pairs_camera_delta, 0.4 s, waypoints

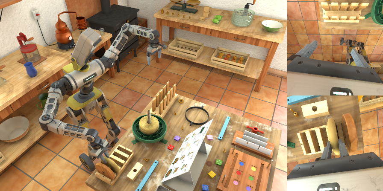R -231 398 1410, 32 81 49, -50 59 -63, 23. L 83 -278 1757, 3 75 67, -68 50 -53, 110. Base. Camera 1358, -3 -75 -67

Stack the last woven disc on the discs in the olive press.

R: position x=-1 y=-19 z=-17 rotation rx=+0.0 ry=+0.3 rz=-0.5 grip=-23 | L: position x=+0 y=+0 z=+0 | base forward=-1 left=+0 turn_left=+0.0
